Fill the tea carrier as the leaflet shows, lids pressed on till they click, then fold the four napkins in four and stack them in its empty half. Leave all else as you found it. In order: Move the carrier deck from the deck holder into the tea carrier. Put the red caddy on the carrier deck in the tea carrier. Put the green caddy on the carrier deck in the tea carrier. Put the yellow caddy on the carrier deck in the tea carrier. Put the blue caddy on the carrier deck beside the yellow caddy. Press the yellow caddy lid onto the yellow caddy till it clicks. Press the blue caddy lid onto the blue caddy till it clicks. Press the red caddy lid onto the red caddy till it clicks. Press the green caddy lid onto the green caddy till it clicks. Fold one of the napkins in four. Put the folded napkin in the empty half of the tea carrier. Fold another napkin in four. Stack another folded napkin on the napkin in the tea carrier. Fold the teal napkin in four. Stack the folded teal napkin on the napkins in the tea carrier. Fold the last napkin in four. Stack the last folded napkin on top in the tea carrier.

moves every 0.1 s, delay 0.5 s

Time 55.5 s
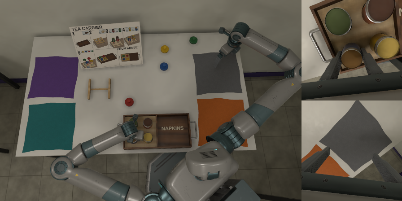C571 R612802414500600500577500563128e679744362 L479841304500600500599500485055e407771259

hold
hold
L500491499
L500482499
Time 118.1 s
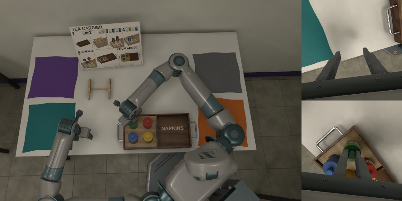C571 R478829326500600500572500570021e540763384 L413818304500600500599500485067e400761221

hold
R502492500
R502485500
R502475500
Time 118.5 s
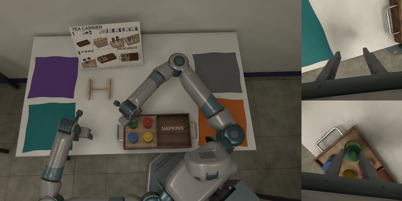C571 R478829326500600500572500570044e540763384 L413818304500600500599500485067e400761221

R502470500
R501470500
R501474500
R501483500
hold
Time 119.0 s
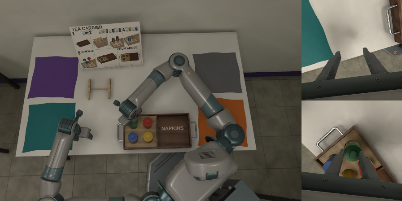C571 R478827327500600500572500570044e540762384 L413818304500600500599500485067e400761221

hold
R501498500
hold
hold
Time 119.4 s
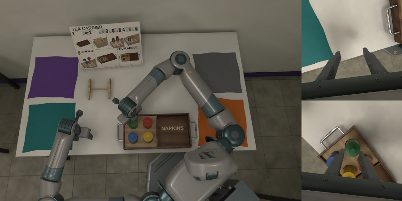C571 R478818327500600500572500570044e540756384 L413818304500600500599500485067e400761221

B500500499
B497498494
B492493483
B486488470
B480484458
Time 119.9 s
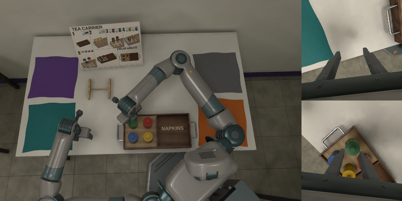C571 R478816327500600500572500570044e541755384 L413818304500600500599500485067e400761221

B475481448
B470478439
R501499498 B467476433
B465475428
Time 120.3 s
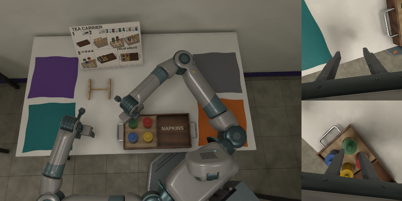C571 R483817329500600500574500567044e546755384 L417818308501600500598499481067e401761224

B464474425
B463474424
B464474426
B466476429
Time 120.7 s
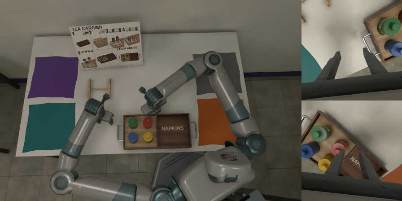C571 R513816338500600500584500554044e580755382 L445818328500600500594500465067e413761246

B469478435
B473480443
B478483453
B483487464
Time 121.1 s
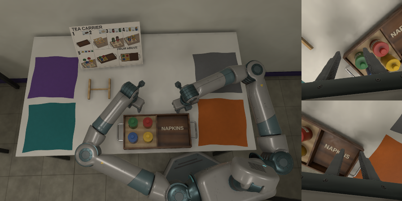C571 R554816341500600500594500533044e629755369 L486818347500600500583500445067e435761274

B489491476
B495496488
hold
hold
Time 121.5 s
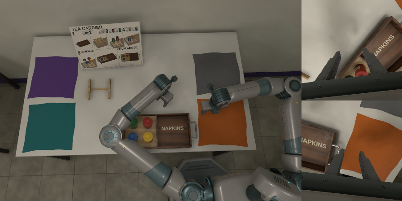C571 R588816336499600500599501515044e668755349 L522818355500600500572500430067e460761294

hold
hold
hold
hold
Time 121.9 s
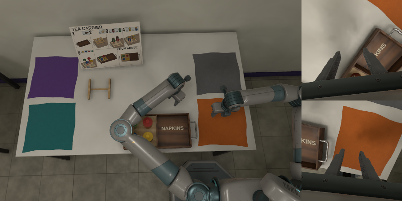C571 R599816333499600500600501509044e683755338 L534818357500600500567500426067e471761300

hold
hold
R510502499500493500504 L511501495500504500503
R519504498500485500508 L521503490500508500504
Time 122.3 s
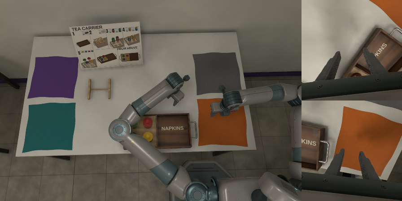C571 R598816334500600500600500509044e683755339 L533818357500600500567500426067e471761300

R527506498500478500500 L530505486500511500500
R531507497500475500504 L533506485500513500500
R531508497500475500500 L533507484500513500500
R531508497500474500504 L533507484500514500503
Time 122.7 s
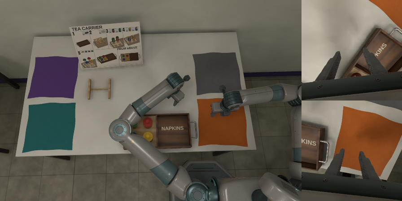C571 R598816334500600500600500509044e683755338 L534818357500600500567500426067e471761300

R531508498500474500500 L534506484500514500500
R531507498500474500504 L535506484500514500500
R532508498500474500500 L535506484500513500500e517500517
R532508498500475500504 L534507484500513500503
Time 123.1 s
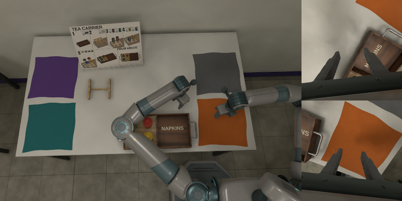C571 R606819333500600500595500532056e690757338 L542820353500600500558500418071e473762303

R532508497500475500500 L534507484500513500500
R531508497500474500504 L534507484500513500500
R531508498500474500500 L534507484500514500500
R531508498500474500504 L534507484500514500504
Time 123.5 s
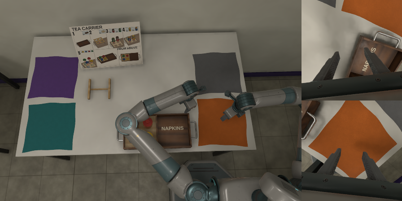C571 R616821333500600500582501558064e699761336 L553822348500600500545500410074e478763308

R531507498501474500500 L534507484500514500500
R531508497501474499504 L534507484500513500500
R531508497500474499500 L534507484500513499500
R531510498500475499504 L534508484499513499500
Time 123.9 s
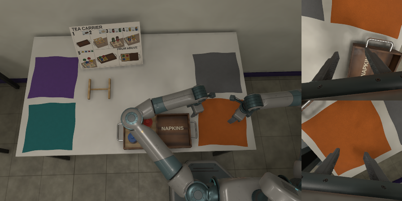C571 R626824332499600500562501578072e709765334 L564825343500600500531501405077e483763313

R531515498500475500500 L533514484499513500500
R529522498500476500500e529514483 L531522485500513500503
R522532498500481500500 L524531488500510500500e521518513
R514538498500488500500 L516537492e514521509
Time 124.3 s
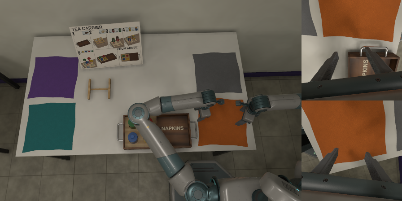C571 R636827332500600500537500593080e719768330 L574827338499600501516501401081e491764319

R507539499 L508538495500503500500
R502534499 L503535497
R501523499 L501524498
L500512499
